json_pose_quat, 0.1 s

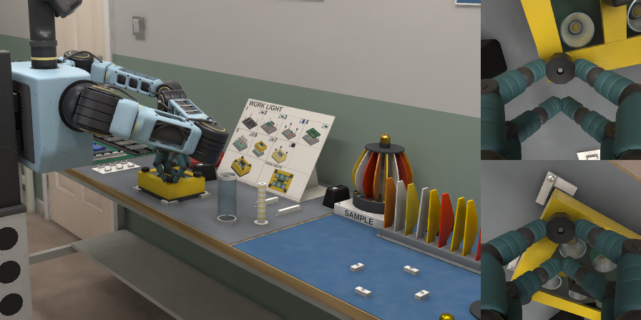R 420 -10 74, 0 0 -100, -48 88 0, 19, tips 19 -17 131, 19 17 131, -19 6 127, -19 -6 127. L 506 135 74, 0 0 -100, -97 25 0, 19, tips 19 17 131, 19 -18 131, -19 -6 127, -19 6 127. Base. Camera -575 -1484 604, 63 74 -26, 77 -64 2
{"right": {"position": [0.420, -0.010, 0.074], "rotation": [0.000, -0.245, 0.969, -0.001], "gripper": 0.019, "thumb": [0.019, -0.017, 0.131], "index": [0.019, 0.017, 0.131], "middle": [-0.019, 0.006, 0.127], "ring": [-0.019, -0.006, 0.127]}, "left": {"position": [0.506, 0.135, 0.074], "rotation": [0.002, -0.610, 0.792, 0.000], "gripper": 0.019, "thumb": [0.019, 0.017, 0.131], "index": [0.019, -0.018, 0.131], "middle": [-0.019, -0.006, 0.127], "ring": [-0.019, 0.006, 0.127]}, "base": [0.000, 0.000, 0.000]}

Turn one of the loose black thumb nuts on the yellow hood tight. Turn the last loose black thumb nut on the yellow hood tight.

{"right": {"position": [0.423, -0.017, 0.074], "rotation": [-0.001, -0.034, 0.999, -0.001], "gripper": 0.004, "thumb": [0.019, -0.002, 0.125], "index": [0.019, -0.002, 0.123], "middle": [-0.019, -0.001, 0.123], "ring": [-0.019, 0.002, 0.123]}, "left": {"position": [0.514, 0.132, 0.073], "rotation": [0.001, -0.425, 0.905, 0.000], "gripper": 0.004, "thumb": [0.019, 0.002, 0.125], "index": [0.019, 0.003, 0.123], "middle": [-0.019, 0.001, 0.123], "ring": [-0.019, 0.000, 0.123]}}
